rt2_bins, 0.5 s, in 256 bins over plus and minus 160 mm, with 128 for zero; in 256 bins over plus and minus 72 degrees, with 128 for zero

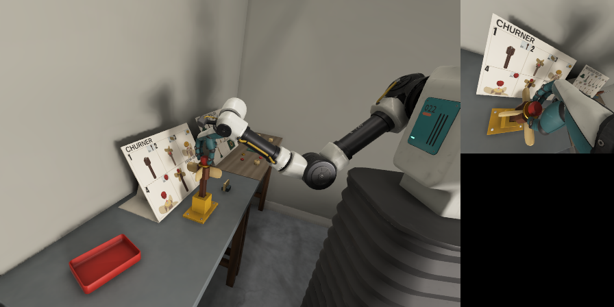R 591 -232 234, 1 2 -100, 72 -69 -1, 35, tips 15 22 124, 24 72 125, 6 72 125, -10 40 66, -21 39 60. Base. Camera 474 477 563, 3 -92 -38, -99 -8 11

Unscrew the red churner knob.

0 128 127 128 128 128 36 162 128 128 128 128 128 128 128 128 128 128 128 128 128 128 128 128 128 128
